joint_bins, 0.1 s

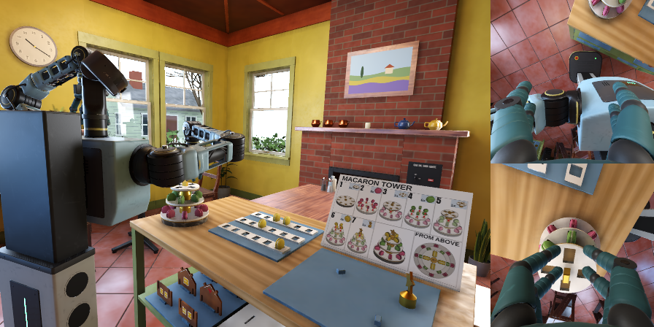R joints 99 23 -84 87 -84 100 69, 491 -61 215, 3 0 -100, -100 8 -3, 31, tips 19 -24 131, 19 23 131, -19 23 131, -19 -23 131. L joints 170 53 -98 115 -18 115 -13, 179 183 452, 0 -1 -100, 0 -100 1, 112, tips 19 66 131, 19 -66 131, -19 -66 131, -19 66 131. Torso joints 625. Base. Camera -514 -678 451, 93 34 -14, 35 -94 3

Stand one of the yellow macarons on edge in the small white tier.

125 149 127 146 127 124 107 71 128 128 128 128 128 128 128 128 128 128 128 128 128 128 128 129 128 128 128 255 128 128 128 128 128 128 128 128 128 128 128 128 129 128 128 128
